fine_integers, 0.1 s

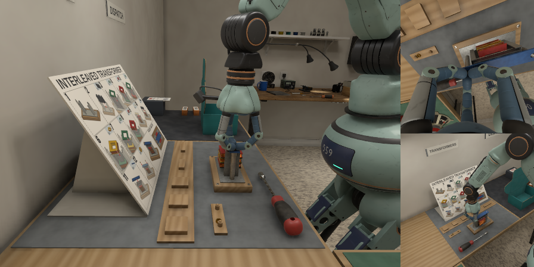R 419 136 100, 0 0 -100, -80 -60 0, 4, tips 0 -9 133, 9 6 133, -9 5 133. Base. Camera 575 658 311, -13 -94 -31, -99 13 3
41944,13640,10014,28035,-14118,57,408,0,-936,13290,925,563,13297,-870,480,13311,0,0,0

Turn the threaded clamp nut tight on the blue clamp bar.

42052,13557,10014,28161,-13866,55,0,0,-938,13240,874,562,13248,-771,479,13262,-9,0,1
